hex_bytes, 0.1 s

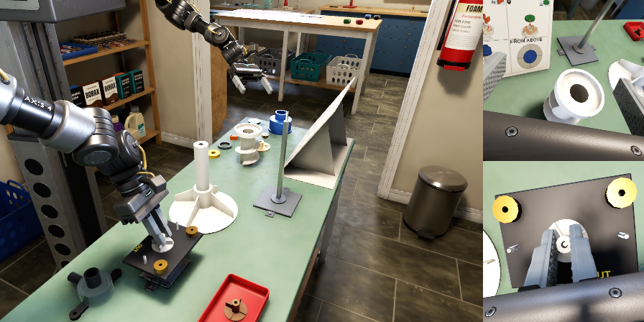R -161 508 535, 38 91 -15, -36 0 -93, 14. L 62 371 1140, 42 41 -81, -84 -17 -52, 110. Base. Camera 1356, 1 51 86, 100 -2 0

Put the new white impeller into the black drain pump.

800800800803807805B38800800800800800800000800800800
